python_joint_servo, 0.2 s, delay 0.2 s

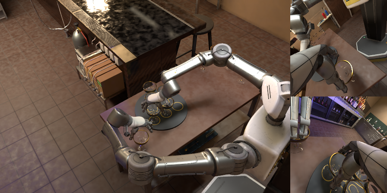R joints 96 27 -88 78 -108 52 -127, 659 123 120, 0 0 -100, 88 47 0, 104, tips 9 -9 133, 25 111 135, 7 112 135, -11 111 131. L joints 81 75 -93 82 -39 73 82, 580 307 149, 0 0 -100, 29 96 0, 104, tips 9 9 133, 25 -111 135, 7 -111 136, -11 -111 131. Torso joints 615. Base. Camera -78 864 1368, 50 -46 -73, -72 -69 -5
right.servo_j([1.678, 0.467, -1.528, 1.356, -1.880, 0.910, -2.225])
right.gripper.move(0.104)
right.move_thumb(0.009, -0.009, 0.133)
right.move_index(0.025, 0.111, 0.135)
right.move_middle(0.007, 0.112, 0.135)
right.move_ring(-0.011, 0.111, 0.131)
left.servo_j([1.410, 1.303, -1.623, 1.426, -0.673, 1.279, 1.424])
left.gripper.move(0.104)
left.move_thumb(0.009, 0.009, 0.133)
left.move_index(0.025, -0.111, 0.135)
left.move_middle(0.007, -0.111, 0.136)
left.move_ring(-0.011, -0.111, 0.131)
torso.move(0.615)
base.move(0.000, 0.000, 0.000)

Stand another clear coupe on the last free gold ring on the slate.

right.servo_j([1.715, 0.526, -1.507, 1.390, -1.835, 0.952, -2.235])
right.move_thumb(0.009, -0.010, 0.133)
right.move_index(0.025, 0.111, 0.136)
right.move_middle(0.007, 0.111, 0.135)
left.servo_j([1.410, 1.303, -1.623, 1.427, -0.673, 1.278, 1.425])
left.gripper.move(0.103)
left.move_thumb(0.009, 0.009, 0.134)
left.move_middle(0.007, -0.111, 0.135)
